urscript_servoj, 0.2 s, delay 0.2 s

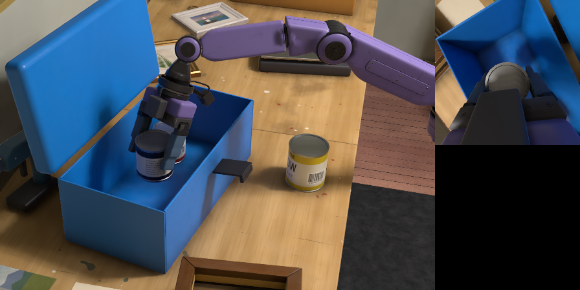R joints 15 -32 59 39 23 63 -52, 686 213 1048, 22 43 -88, 89 -47 0, 76. Camera 318 1290 1864, 18 -80 -57, -97 -23 2
servoj([0.2664, -0.5633, 1.0276, 0.6814, 0.3963, 1.1007, -0.9103])
rq_move(48)

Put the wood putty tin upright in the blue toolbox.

servoj([0.2668, -0.5760, 1.0491, 0.6694, 0.3932, 1.0824, -0.9015])
rq_move(75)
